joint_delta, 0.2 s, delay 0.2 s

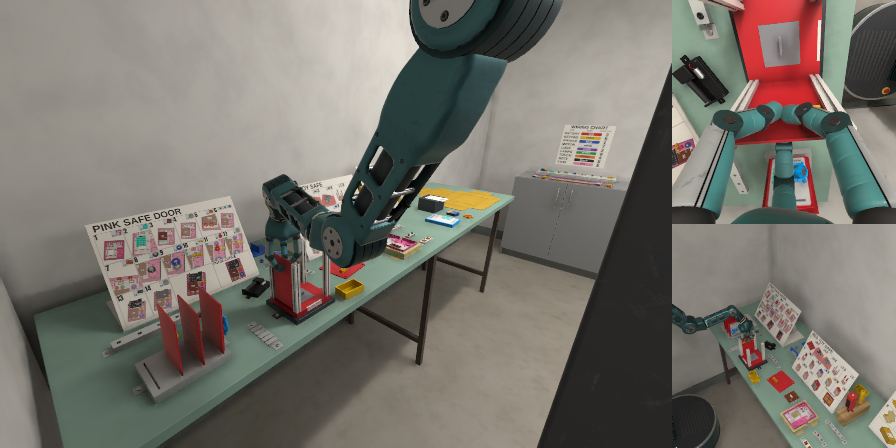R joints 2 24 78 -19 -66 -152, 579 -54 152, 1 -2 -100, -88 47 -2, 3, tips 0 -10 153, 4 3 150, -13 7 154. Torso joints 822. Base. Camera -96 319 559, 72 -60 -35, -63 -77 1

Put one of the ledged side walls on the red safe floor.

R499499505500497500516t500491499i511507501m494504498 B500500500
